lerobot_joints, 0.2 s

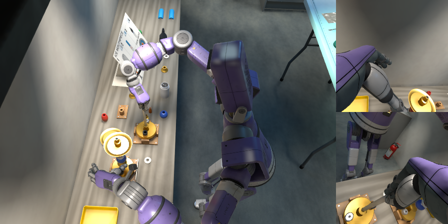R joints 123 44 -122 81 143 -83 -107, 440 -207 281, 1 0 -100, -64 77 -1, 3, tips 14 35 124, 23 49 125, 5 57 125, -10 43 56. L joints 79 66 -37 101 97 -62 51, 518 231 475, 7 -76 -64, -100 -9 0, 96, tips 15 12 123, 21 -106 124, 4 -106 125, -13 -107 122. Torso joints 512. Base. Camera 291 733 1522, 2 -59 -81, -100 -5 2
{"right_j1.pos": 122.5, "right_j2.pos": 44.5, "right_j3.pos": -121.9, "right_j4.pos": 80.6, "right_j5.pos": 143.1, "right_j6.pos": -82.8, "right_j7.pos": -107.4, "right_grip.pos": 3, "right_thumb_x.pos": 14.5, "right_thumb_y.pos": 34.8, "right_thumb_z.pos": 123.9, "right_index_x.pos": 23.2, "right_index_y.pos": 48.5, "right_index_z.pos": 125.1, "right_middle_x.pos": 5.4, "right_middle_y.pos": 56.6, "right_middle_z.pos": 124.7, "right_ring_x.pos": -9.9, "right_ring_y.pos": 42.8, "right_ring_z.pos": 56.0, "left_j1.pos": 78.8, "left_j2.pos": 66.4, "left_j3.pos": -37.5, "left_j4.pos": 100.5, "left_j5.pos": 96.7, "left_j6.pos": -62.4, "left_j7.pos": 51.3, "left_grip.pos": 100, "left_thumb_x.pos": 15.1, "left_thumb_y.pos": 12.0, "left_thumb_z.pos": 123.1, "left_index_x.pos": 21.1, "left_index_y.pos": -105.7, "left_index_z.pos": 124.2, "left_middle_x.pos": 4.0, "left_middle_y.pos": -106.2, "left_middle_z.pos": 125.3, "left_ring_x.pos": -12.5, "left_ring_y.pos": -106.9, "left_ring_z.pos": 121.5, "t1.pos": 511.5, "forward.pos": 0.0, "left.pos": 0.0, "turn_left.pos": 0.0}

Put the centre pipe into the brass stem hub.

{"right_j1.pos": 121.1, "right_j2.pos": 49.0, "right_j3.pos": -118.1, "right_j4.pos": 84.2, "right_j5.pos": 140.0, "right_j6.pos": -81.5, "right_j7.pos": -101.9, "right_grip.pos": 0, "right_thumb_x.pos": 15.2, "right_thumb_y.pos": 46.7, "right_thumb_z.pos": 119.9, "right_index_x.pos": 23.3, "right_index_y.pos": 48.6, "right_index_z.pos": 124.4, "right_middle_x.pos": 5.3, "right_middle_y.pos": 47.9, "right_middle_z.pos": 120.3, "right_ring_x.pos": -9.9, "right_ring_y.pos": 42.1, "right_ring_z.pos": 56.4, "left_j1.pos": 79.0, "left_j2.pos": 66.5, "left_j3.pos": -37.4, "left_j4.pos": 100.6, "left_j5.pos": 96.7, "left_j6.pos": -62.5, "left_j7.pos": 51.4, "left_grip.pos": 100, "left_thumb_x.pos": 15.0, "left_thumb_y.pos": 12.0, "left_thumb_z.pos": 123.1, "left_index_x.pos": 21.1, "left_index_y.pos": -105.7, "left_index_z.pos": 124.2, "left_middle_x.pos": 4.0, "left_middle_y.pos": -106.2, "left_middle_z.pos": 125.3, "left_ring_x.pos": -12.5, "left_ring_y.pos": -106.9, "left_ring_z.pos": 121.5, "t1.pos": 510.9, "forward.pos": 0.0, "left.pos": 0.0, "turn_left.pos": 0.0}
